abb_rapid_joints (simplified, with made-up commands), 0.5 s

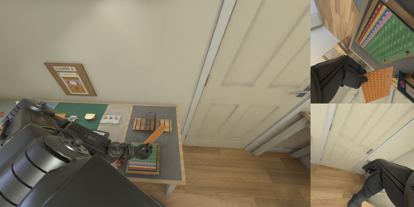R joints 30 115 -8 116 107 -66 23, 404 -401 543, 0 0 -100, 100 0 0, 81, tips 13 -10 103, 18 89 104, 3 90 105, -11 90 102, -24 88 86. L joints 16 77 -82 129 -48 -28 -13, 335 223 135, 95 0 -30, 18 80 57, 0, tips 13 -35 103, 20 -42 106, 5 -43 104, -8 -35 48, -18 -34 43. Torso joints 868. Base. Head 33 46. Camera 119 43 740, 58 38 -72, 54 -84 0
T_ROB_R: MoveAbsJ [30.3,114.7,-8.0,116.3,106.9,-66.4,22.5], v10, fine, tool0;
T_ROB_R: g_MoveTo 80.6;
T_ROB_R: Set_thumb [12.5,-10.4,103.3];
T_ROB_R: Set_index [17.8,89.0,104.3];
T_ROB_R: Set_middle [3.3,89.6,105.3];
T_ROB_R: Set_ring [-10.5,89.9,102.2];
T_ROB_R: Set_little [-23.7,87.8,85.8];
T_ROB_L: MoveAbsJ [15.7,77.4,-82.1,129.1,-48.1,-28.3,-13.2], v10, fine, tool0;
T_ROB_L: g_MoveTo 0.0;
T_ROB_L: Set_thumb [12.8,-34.9,103.2];
T_ROB_L: Set_index [20.3,-42.3,105.5];
T_ROB_L: Set_middle [5.5,-43.1,104.5];
T_ROB_L: Set_ring [-8.2,-34.5,47.7];
T_ROB_L: Set_little [-18.1,-34.1,43.3];
Set_torso [868.2];
Set_base [0.0,0.0,0.0];
Set_head [32.8,46.0];

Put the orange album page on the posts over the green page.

T_ROB_L: MoveAbsJ [15.7,86.8,-87.9,126.8,-52.0,-18.1,-44.1], v150, fine, tool0;
T_ROB_L: Set_thumb [20.1,-72.7,75.3];
T_ROB_L: Set_index [12.7,-19.5,92.2];
T_ROB_L: Set_middle [3.6,-23.3,90.7];
T_ROB_L: Set_ring [-8.3,-34.2,48.3];
T_ROB_L: Set_little [-17.9,-34.1,43.3];
Set_base [0.0,0.1,0.0];
